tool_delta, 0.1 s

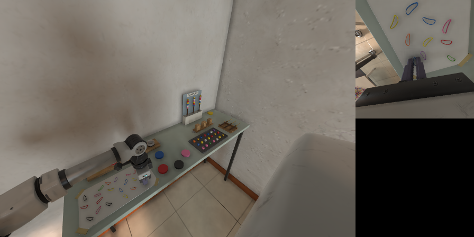R -157 535 333, 0 100 0, -51 0 86, 9. Base. Camera 551, 0 51 86, 100 0 0

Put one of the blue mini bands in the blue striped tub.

R498516487500500498497 B500500500
